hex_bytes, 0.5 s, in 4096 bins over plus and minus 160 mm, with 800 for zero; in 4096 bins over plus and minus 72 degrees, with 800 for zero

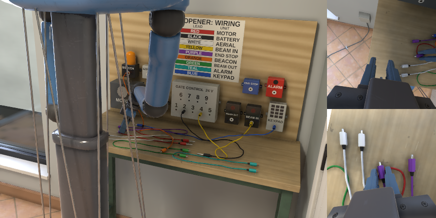R -184 675 1562, -39 92 -2, -7 0 100, 19. L -381 514 1585, 14 92 36, 94 0 -35, 26. Base. Camera 699, 1 34 94, 100 -3 0

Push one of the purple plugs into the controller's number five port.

7F3803821800800800FFF800800800800800800BA0800800800
